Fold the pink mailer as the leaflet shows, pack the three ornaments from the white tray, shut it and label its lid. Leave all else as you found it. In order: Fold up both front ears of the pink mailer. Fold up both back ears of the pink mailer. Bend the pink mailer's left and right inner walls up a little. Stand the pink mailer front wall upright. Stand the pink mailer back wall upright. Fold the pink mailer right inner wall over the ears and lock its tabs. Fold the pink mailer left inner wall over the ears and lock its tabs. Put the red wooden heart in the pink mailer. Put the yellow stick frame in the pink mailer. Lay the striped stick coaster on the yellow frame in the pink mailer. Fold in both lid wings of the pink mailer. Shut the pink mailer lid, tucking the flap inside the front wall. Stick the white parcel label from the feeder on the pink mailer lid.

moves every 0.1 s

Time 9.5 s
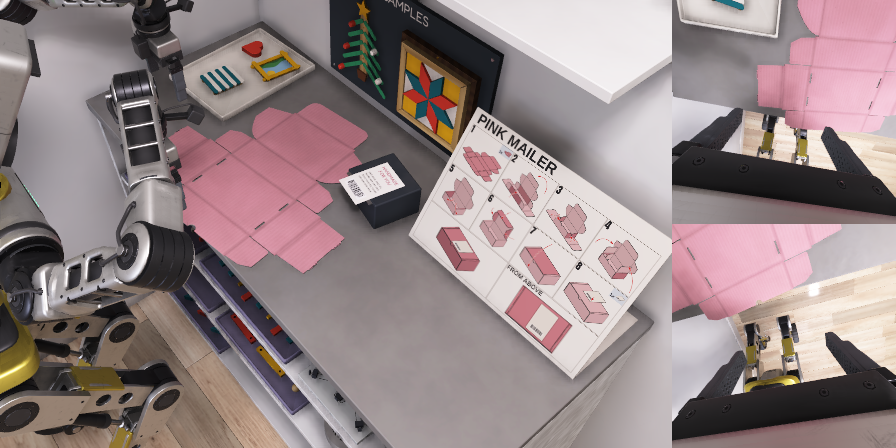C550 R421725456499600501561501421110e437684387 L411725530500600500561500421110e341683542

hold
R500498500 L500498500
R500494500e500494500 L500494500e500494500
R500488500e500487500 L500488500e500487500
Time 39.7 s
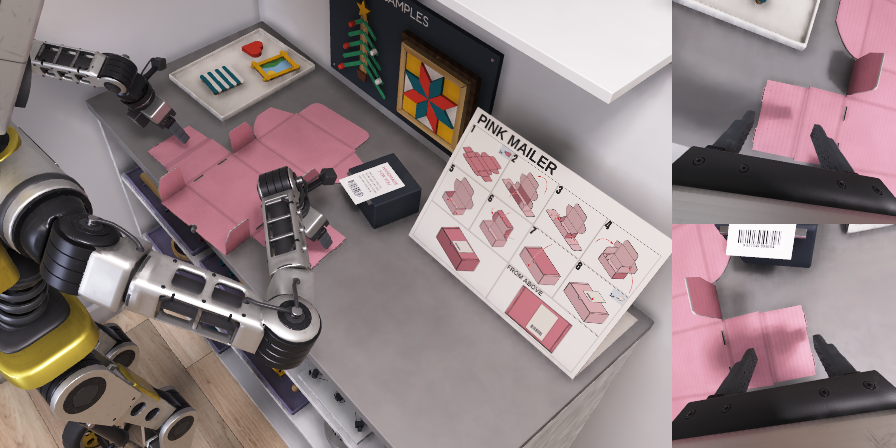C550 R485765462521593531573505432078e480712374 L404766538529593524573495432079e318710539

hold
hold
hold
R500516502500501499500 L502516501500501500500
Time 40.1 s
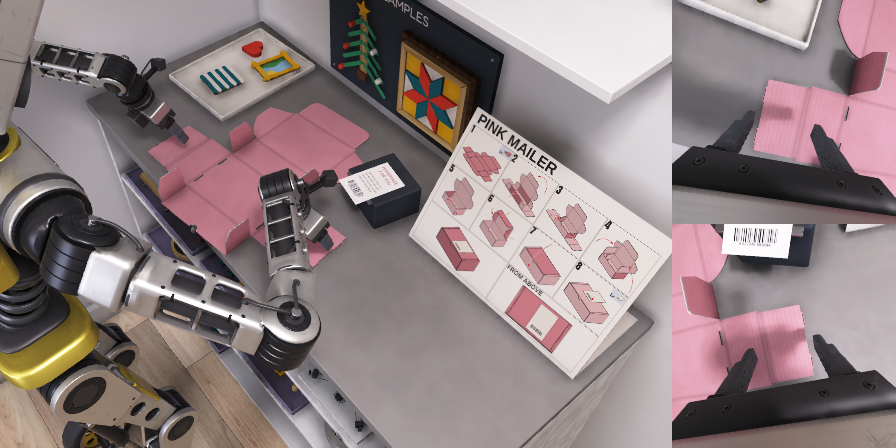C550 R486766462522593531573505432078e480712374 L404767538529593524573495432079e318710539

R500531503e497509504 L503530501e503509498
R500527502 L502526500e503507498
R499513502 L502513499501500499500
R495504504 L504505495
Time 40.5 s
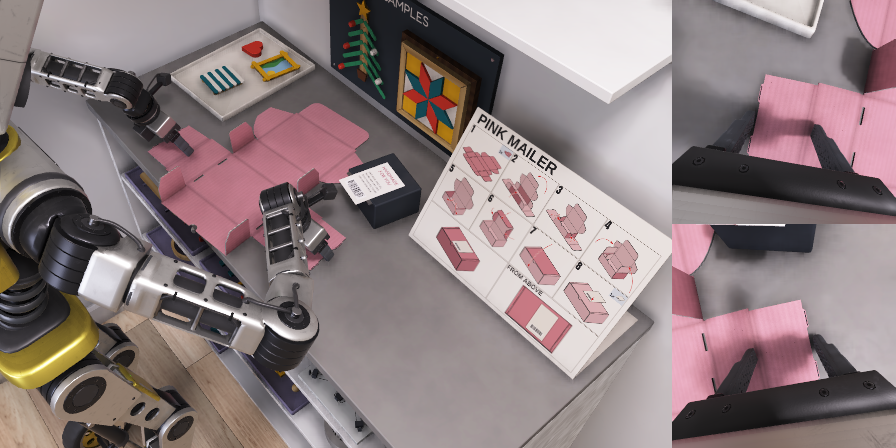C550 R486776463523592530573504431079e479715376 L405776538529592525573495432079e319713538

R492501506 L507501494
R493496506 L506496494
R493489506502499502500 L506488495498501499500
R491479508505499505500 L508478493496501495500
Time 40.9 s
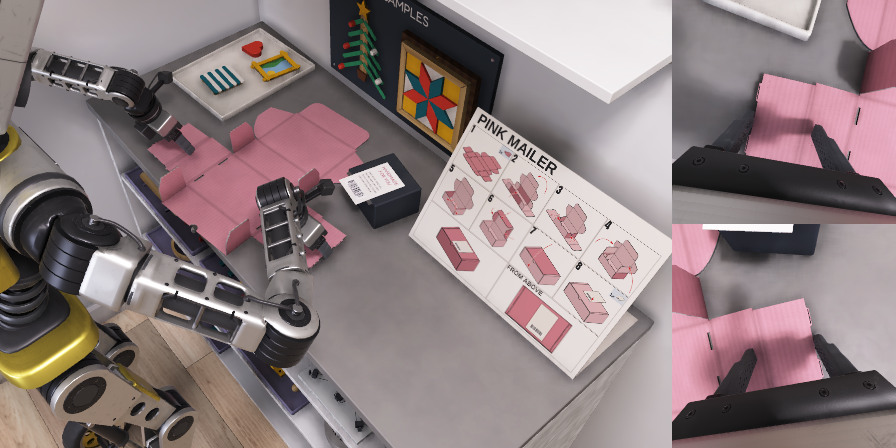C550 R485773464523593530572504431080e479715377 L406773537528593525574496432081e321713538

R489472510507499508500 L510472490493501492500
R484469513509499510500 L514470485491501490500
R481471517510499511500 L518471482490501489500
R478475519510499512500 L520474481489501489500
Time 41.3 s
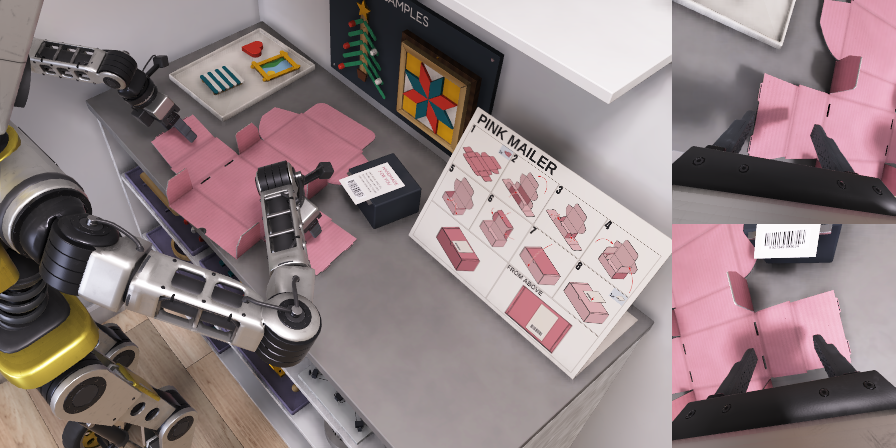C550 R479760469511591541571521433078e480712375 L412760532540590514572478434079e319710539

R482477517509500510500 L519476484491501490500
R481480517506500506500 L518481483495500493500
R484483514 L515484486498500497500
R502482499498500498500 L499482502502500503500e504489505
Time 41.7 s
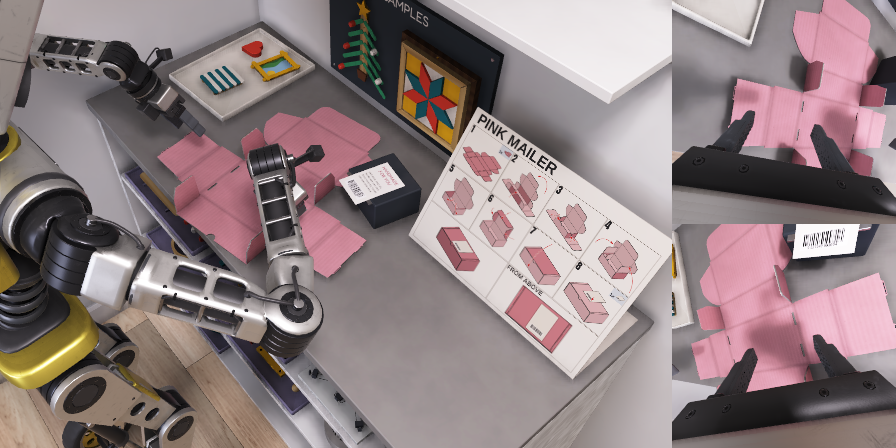C550 R472752475505588547569531435078e480712379 L418752526547588508569469435079e322710539

R515480485495497494505 L483480514506503507503
R499488490494481492500 L483489503506515507500
R474500502495465493504e503495512 L492501485505528507500
R463506509495458494500e503499520 L497508478505533508500
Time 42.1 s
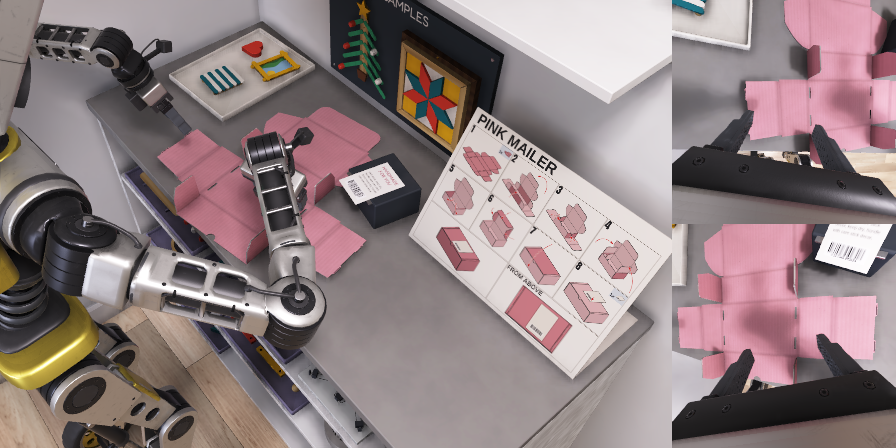C550 R468748473499591540591518462088e482708380 L413749524539592504550482415082e321705541

R461506509495457494504e502501526 L498508476505534508500
R462506508495457494500 L497507476505535507500
R462506507495457494504 L497506476505535507500
R462506508495457493500 L496507477505534508500
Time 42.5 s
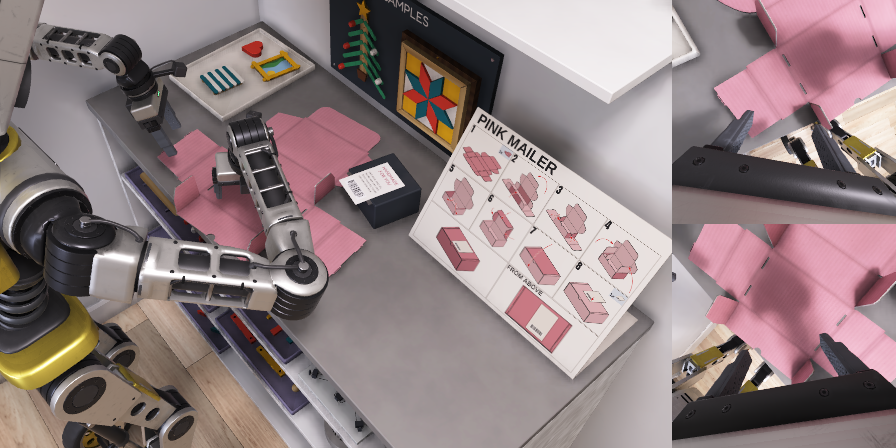C550 R451751477485595527596508526096e482709393 L411752514527596493501493400082e327705541

R462506508495458494500 L496507477504534508500
R459510510496462495500 L496507478504534507500
R455514513497468495500 L496507478505534507503
R456517516498481497500 L496507479505533507500
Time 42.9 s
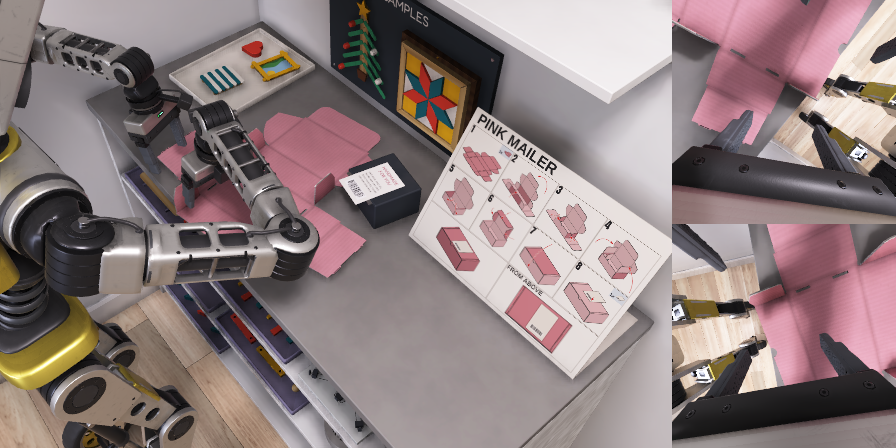C550 R432756482482598512570505571096e479711411 L409755504511599490451497413085e337706541

R462517516499493499503 L497506482504530506500e522497499
R475512510 L498503488502519504500
R489505504 L499501495501508502500
hold
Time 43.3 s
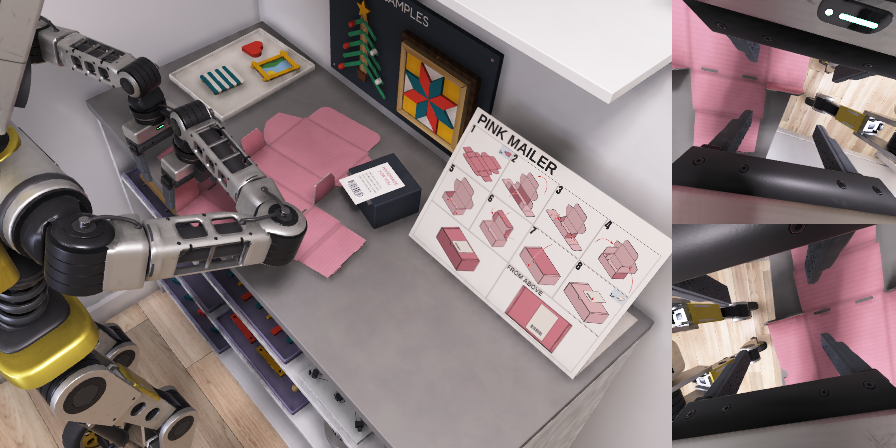C550 R423760486482598511568505573099e473714421 L409756500504600491432496427085e344705541

R500500501 L500500500
hold
R500500500
R503498499
R520488494500501500500
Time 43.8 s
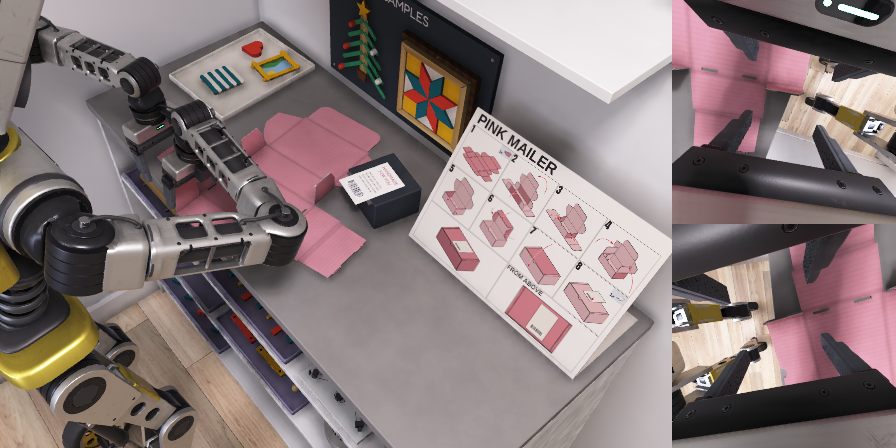C550 R425759486481598511568505573099e474714421 L408756500504600491432496427085e344705541

R538478488501504500496 L503500500
R548480485502515500500 L521500499
R551487486503527501496e516489457 L540499499501499499500
R553495487504537501500 L547499499502498499500
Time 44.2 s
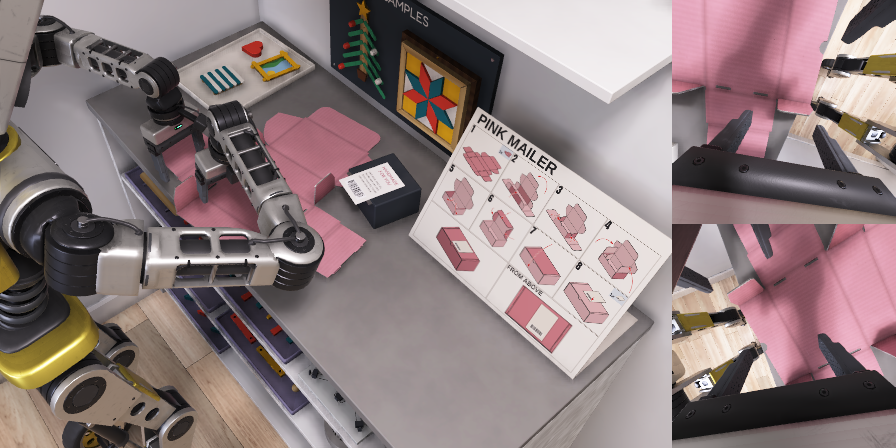C550 R446752479486597520587503549091e481709406 L420756499505600492433497426085e352705539

R554499486505543500496 L547499499501498499500
R553501486506544500500 L548499499501498499500
R553500486506544501495 L547501499501498499500
R554501485506545501500 L540514500501498499500
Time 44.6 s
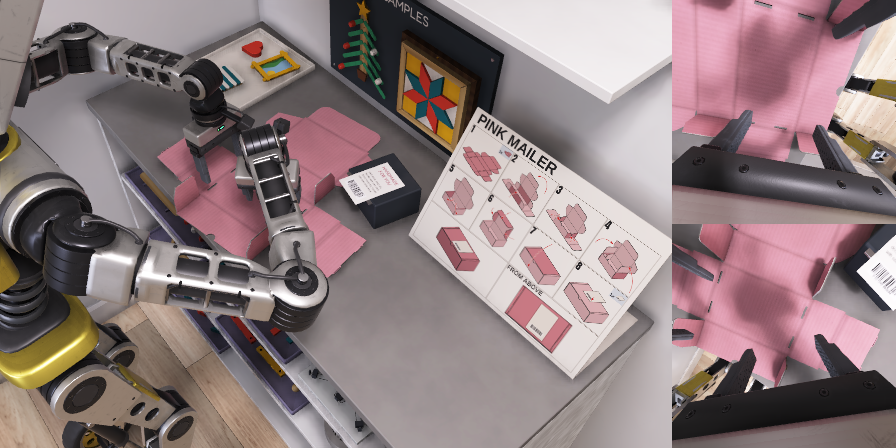C550 R467752474501595531600502492082e483708387 L438756499505600493434498424085e370705532

R554503484505544501500 L530528500501498499500
R551510482504537500500 L516539500
R547519479504528500500 L505544500
R539529477502516500500e496499476 L500534500
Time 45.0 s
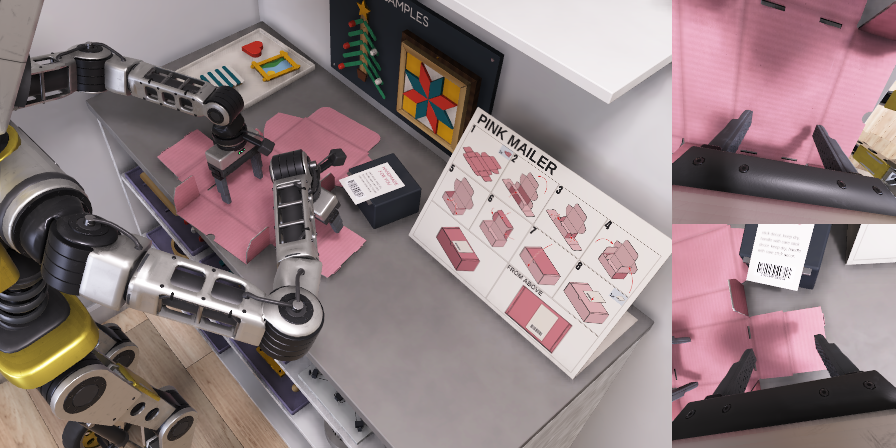C550 R492758464519593532578505438082e481708376 L447773499506600494436499423085e376711525

R530534478501506500497 L499520500
R517522486500501500497 L500513500
L500511500
R500501501 L500513500
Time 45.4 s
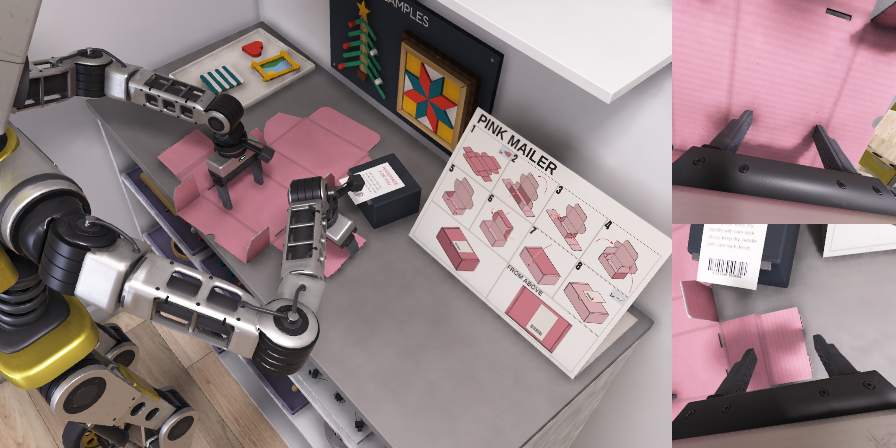C550 R498765459520593532576505436079e480708370 L447776499506600494436500423084e375714524

R500502501 L500515500500500500500e500503499
R501502500500500500500
hold
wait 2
R501500502
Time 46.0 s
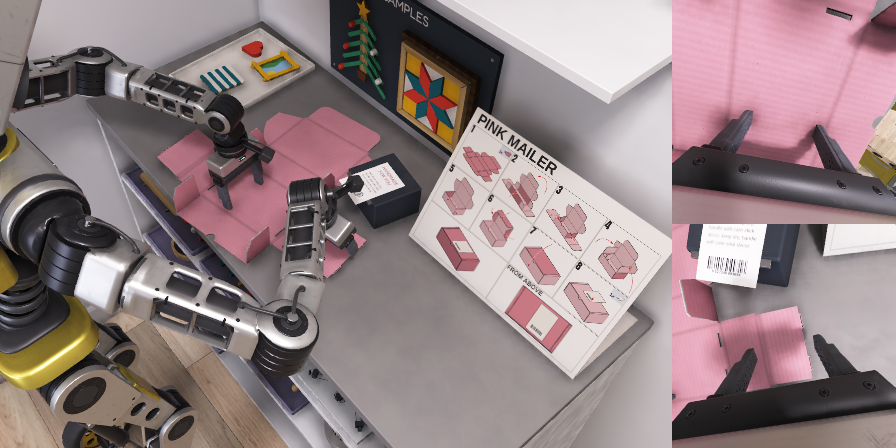C550 R497766458521592532576505436079e480708370 L447776499506600495436500423084e376713524

R501503502
R502517502 L500515500
R503531501
R502527501
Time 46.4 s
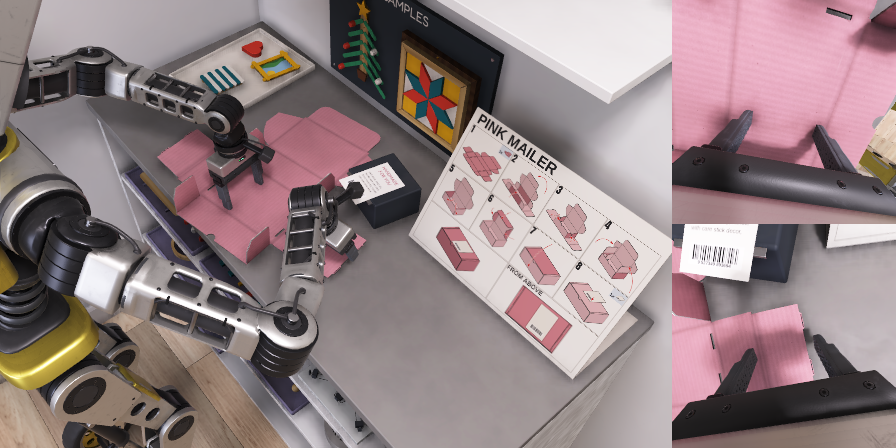C550 R498772459521593532576505436079e479711371 L447776499506600495436500423084e376713524

R500515502
R498506504
R495504506
R492503508
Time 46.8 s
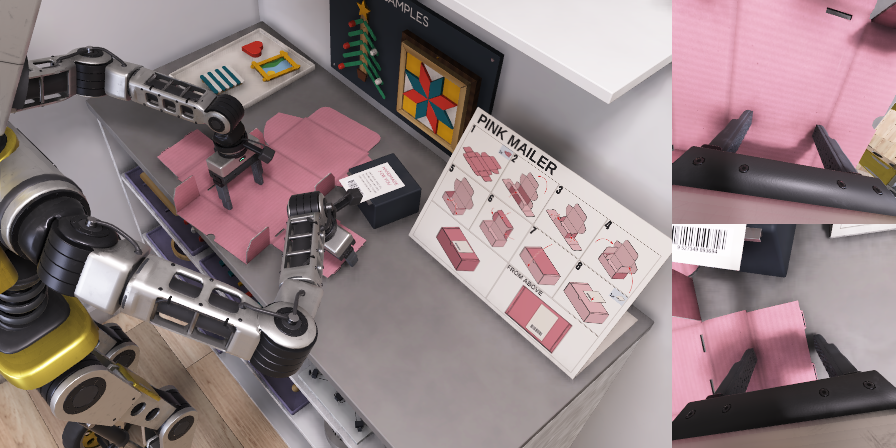C550 R497775459522592531576504435080e479713372 L447776499506600495436500423084e376713524

R491503509500499502500
R494501507
R496498505
R496493505
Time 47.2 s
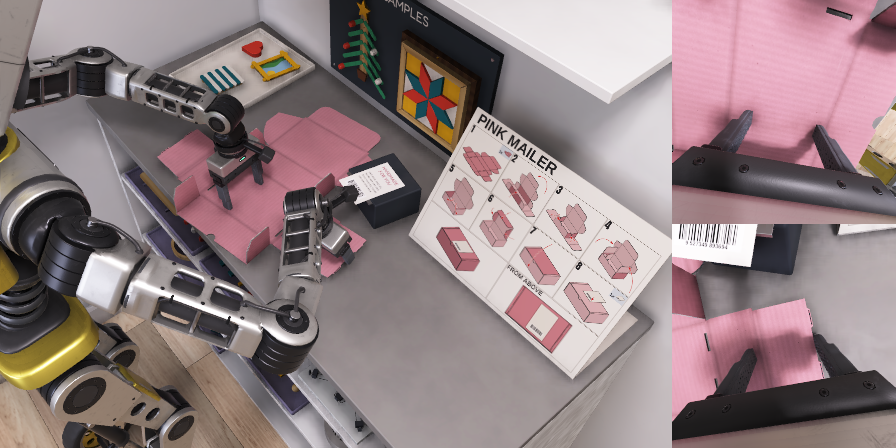C550 R496775461522593530576503435081e479713374 L447776499506600495436500423084e376713524

R495489505
R494483507504499505500
R491477509506499508500
R487472512508499510500
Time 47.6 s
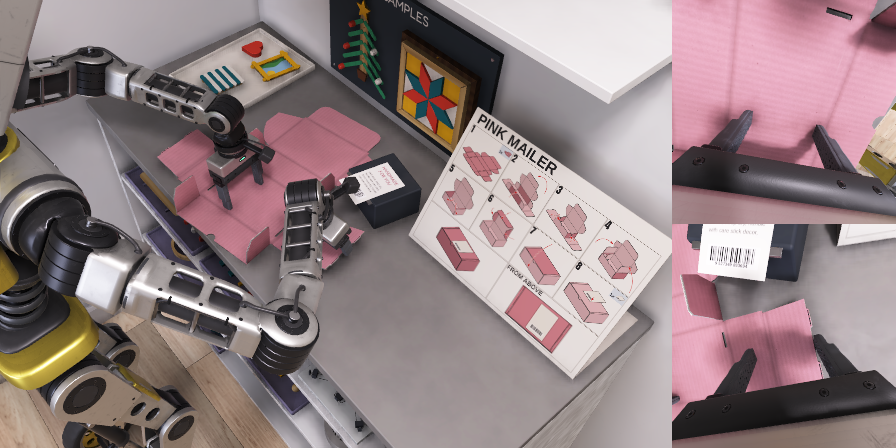C550 R494767462517592534576510435080e480711372 L447776499506600495436500423084e376713524

R484472515509499511500
R482475517509499511500
R482478517508500510500
R482482517505500507500
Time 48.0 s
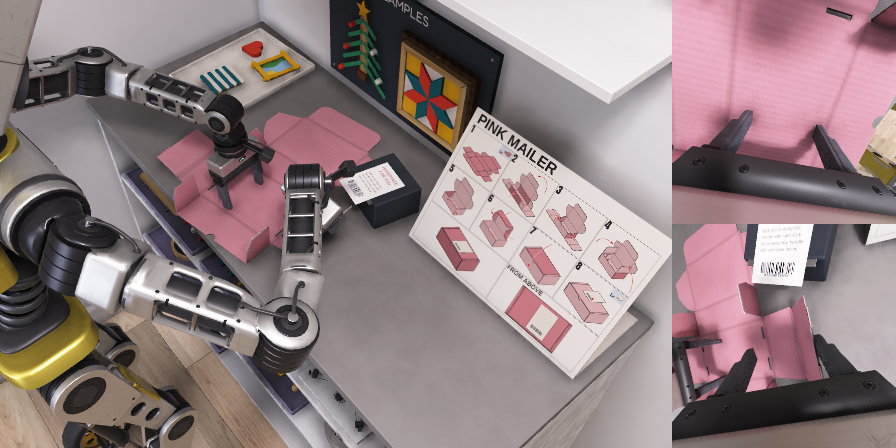C550 R487756468504589546573529438079e480709372 L447776499506600495436500423084e376713524

R484486515e503497509 L500515500
R500485503499500499500
R515484490497500496500
R517488488497500496500
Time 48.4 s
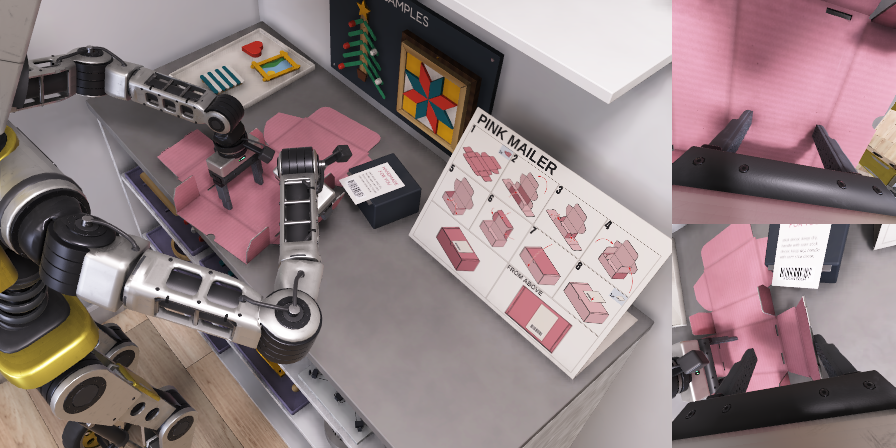C550 R486749469505589545573528438079e481706373 L447776499506600495436500423084e376713524

R511494493497500497500
hold
hold
hold
hold
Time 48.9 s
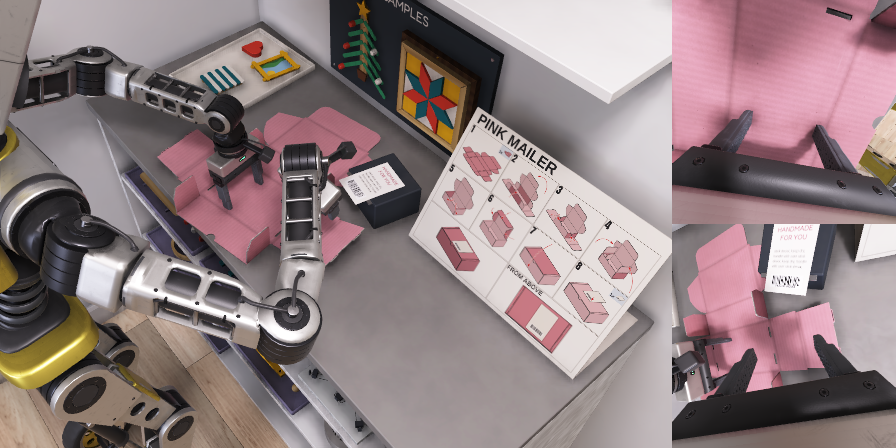C550 R488747467507590543574524437079e481705372 L447776499506600495436500423084e376713524

hold
R503502502
R503503502
hold
R502502501
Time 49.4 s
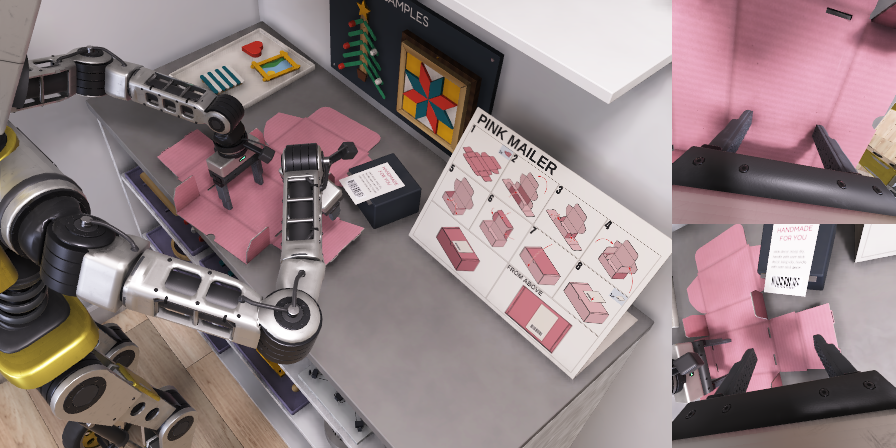C550 R489747467507590543574524437079e481705373 L447776499506600495436500423084e376713524

hold
R501501501500500500505
R491502503499488499500 L501508499
R475504506497470496503 L502498498
R464505508495460494500 L503479497
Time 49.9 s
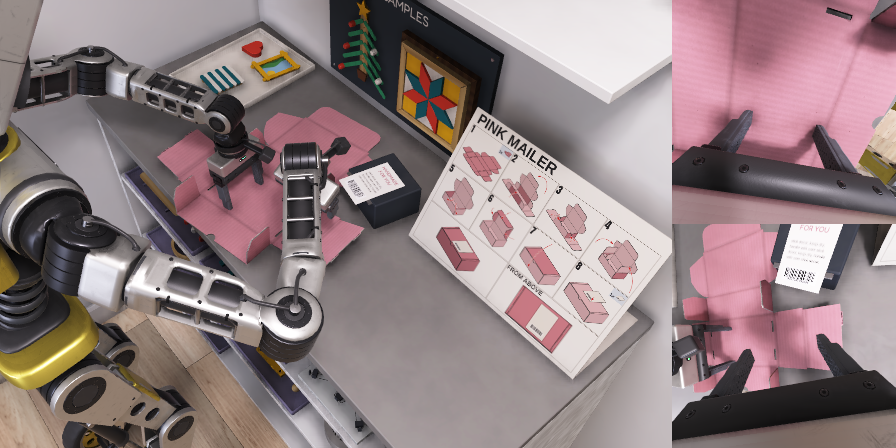C550 R483748468500591542587521454087e482705374 L447776498506600495436500423085e376713524

R460505506495457494504 L502458498
R460504505495456494500 L492452498
R461504506495456493504 L480458496
R461505506495457493500e502500531 L467474495499500501500
